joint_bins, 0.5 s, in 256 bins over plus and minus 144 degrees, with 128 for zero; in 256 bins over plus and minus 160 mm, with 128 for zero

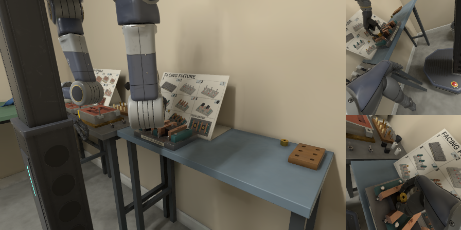R joints -6 1 -42 96 -7 -61 13, 350 74 901, -1 -1 -100, 80 60 -1, 28, tips 16 25 124, 24 67 125, 6 69 125, -10 42 56, -22 41 51. L joints 78 -13 30 93 24 -115 -151, 52 322 837, 0 0 -100, -70 71 0, 96, tips 15 12 123, 21 -106 124, 4 -106 125, -13 -107 122, -28 -104 102. Torso joints 735. Base. Camera -251 -640 1203, 68 67 -30, 69 -72 -4

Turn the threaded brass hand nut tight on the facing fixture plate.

133 139 131 118 166 116 70 80 128 128 128 128 130 128 128 129 128 128 127 135 128 126 133 128 128 128 128 128 128 128 255 128 128 128 128 128 128 128 128 128 128 128 128 128 128 128 128 128 128 128
